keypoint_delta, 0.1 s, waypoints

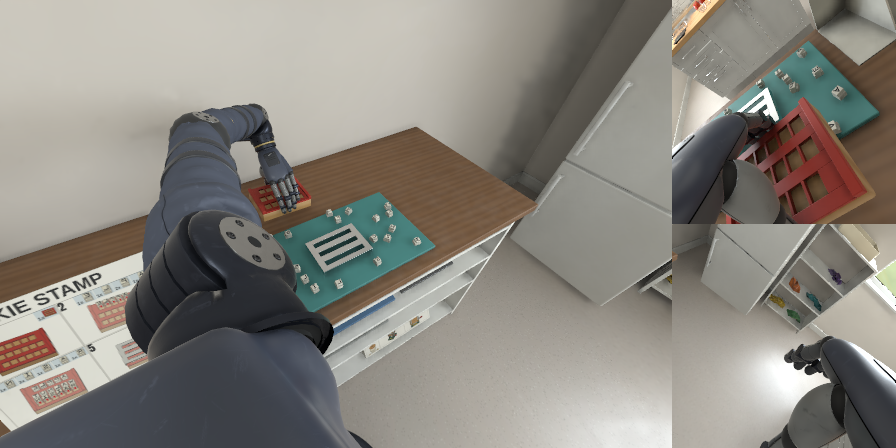R 475 182 -24, 0 100 0, 86 0 52, 96, tips 15 -12 123, 21 106 124, 4 106 125, -13 107 122, -28 104 102. L -176 552 620, 0 100 0, -53 0 85, 96, tips 15 10 122, 21 -115 118, 4 -113 122, -12 -113 118, -28 -108 99. Base. Head 59 47. Camera 652, 0 73 68, 100 0 0

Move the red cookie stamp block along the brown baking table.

R500500499499500500499499500 L500498499502500497497500504t499490502i500502501m500505501r501503501l500500500 B500500500 E495499
